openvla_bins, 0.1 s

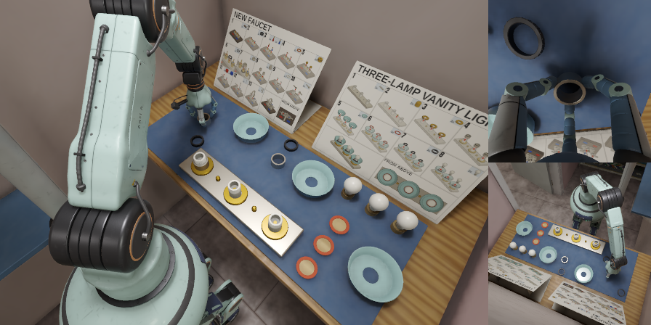R -154 -169 978, 5 57 82, -12 -81 57, 42, tips 0 -29 146, 25 15 146, -25 14 146. Base. Camera 743, -4 -57 -82

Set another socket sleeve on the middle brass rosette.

132 131 113 128 128 128 49 128 128 128 128 128 128 128 128 128 128 128 128
